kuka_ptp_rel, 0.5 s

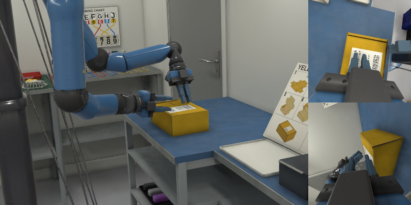R joints -50 -13 91 90 41 11, 464 19 127, 98 15 -15, -16 3 -99, 32. L joints -4 21 77 31 -96 -83, 565 68 119, -1 -52 -85, -100 1 0, 13. Torso joints 809. Base. Camera -157 -1539 534, 33 91 -23, 93 -35 -6

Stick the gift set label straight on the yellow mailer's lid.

R: PTP_REL {A1 8.17, A2 -7.25, A3 10.22, A4 -0.24, A5 0.20, A6 0.35}
R: GRIP(60.1)
L: PTP_REL {A1 -0.32, A2 -6.90, A3 6.49, A4 -0.03, A5 0.41, A6 0.12}
L: GRIP(28.0)
